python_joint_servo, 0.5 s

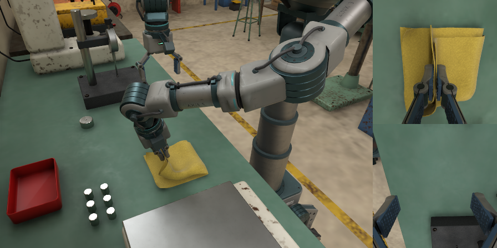R joints 79 23 -88 97 80 -89 -18, 466 -42 191, 0 0 -100, 100 3 0, 96. L joints 65 22 -82 58 89 -82 -56, 530 133 48, -26 -20 -94, -96 1 27, 3. Torso joints 505. Base. Camera 687 670 560, -32 -74 -60, -92 40 -1
right.servo_j([1.384, 0.400, -1.536, 1.689, 1.389, -1.552, -0.309])
right.gripper.move(0.096)
left.servo_j([1.127, 0.385, -1.435, 1.007, 1.560, -1.424, -0.982])
left.gripper.move(0.003)
torso.move(0.505)
base.move(0.000, 0.000, 0.000)

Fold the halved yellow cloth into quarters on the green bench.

left.servo_j([1.120, 0.360, -1.441, 0.965, 1.533, -1.396, -0.931])
left.gripper.move(0.000)
